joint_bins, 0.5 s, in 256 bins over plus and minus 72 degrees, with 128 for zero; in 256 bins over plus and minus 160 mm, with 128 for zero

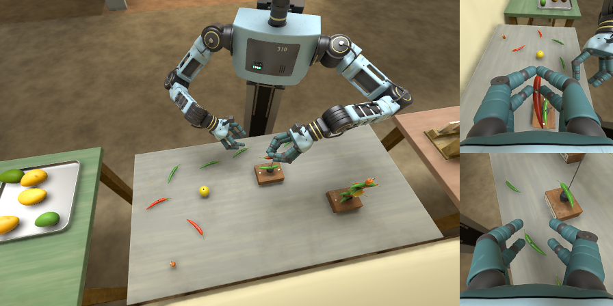R joints 18 42 -26 120 88 -78 40, 381 -66 976, -6 76 -64, 100 8 0, 38, tips 19 -27 131, 19 27 131, -19 27 131, -19 -27 131. L joints 61 58 -57 119 89 -49 79, 498 65 1100, 37 -74 -56, -89 -45 -1, 0, tips 19 6 130, 19 -7 130, -19 -12 131, -19 13 131. Torso joints 733. Base. Camera 889 -2 1719, -51 -11 -86, -21 98 0

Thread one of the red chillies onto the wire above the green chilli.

128 128 128 128 128 128 128 88 128 128 128 128 128 128 128 128 128 128 128 128 124 135 131 135 134 129 122 0 128 128 128 128 128 128 128 128 128 128 128 128 128 128 128 128
